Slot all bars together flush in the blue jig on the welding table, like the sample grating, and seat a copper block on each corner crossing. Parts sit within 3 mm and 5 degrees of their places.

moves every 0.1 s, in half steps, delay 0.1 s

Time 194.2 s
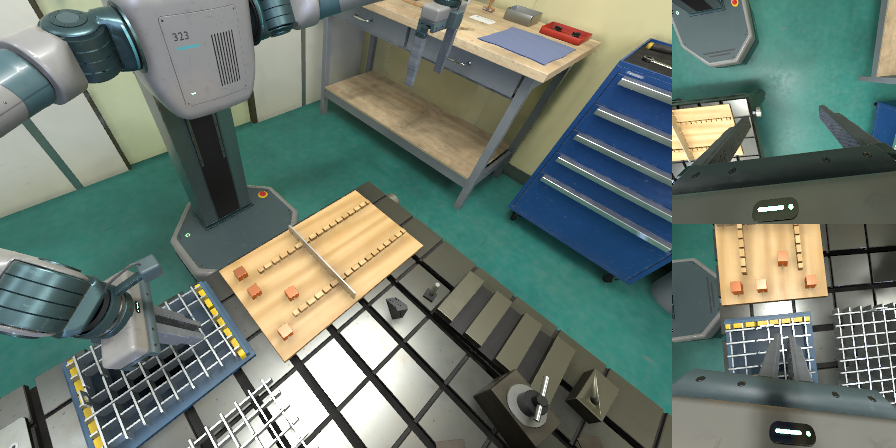C550 R444645304531594516540502408013e343581319 L566594465500600500573500568128e555553545

R577498564496550506500
R577498564497550503500
R577498564497550503500
R575498565496550502500
R578498566496552500500
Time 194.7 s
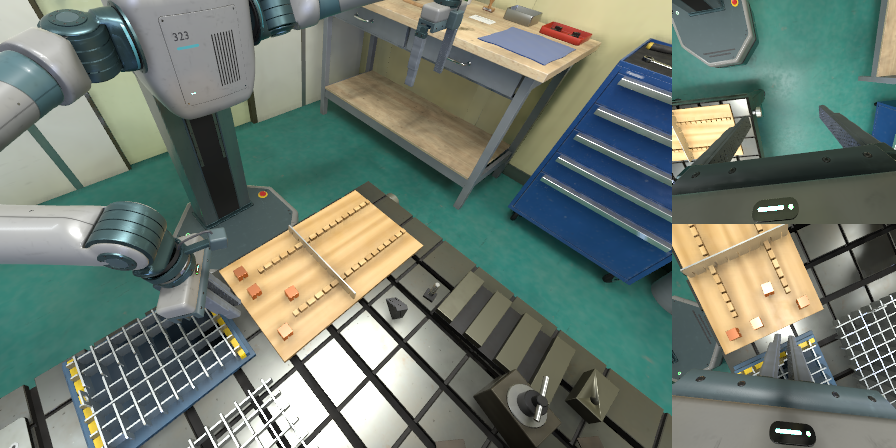C550 R458645315531595504511501401013e352581317 L566594465500600500573500568128e555553545

R577498564496552500500
R577498564497552497500e597502496
R577496564496550495500
R575496565496550495500
R575496565495550494500
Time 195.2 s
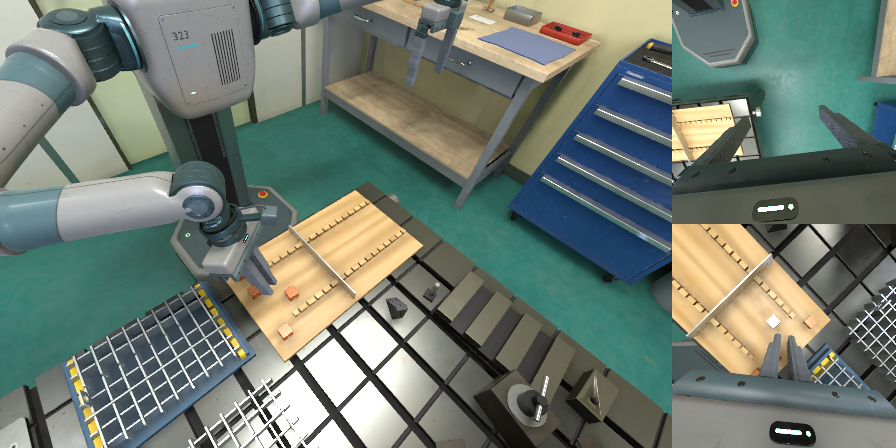C550 R473645327530595491476499403013e370582315 L566594465500600500573500568128e555552545

R575498565497550493500
R575498565496550491500
R575498565495550489500
R574496563495548489500
R570498558495546489500e611516533
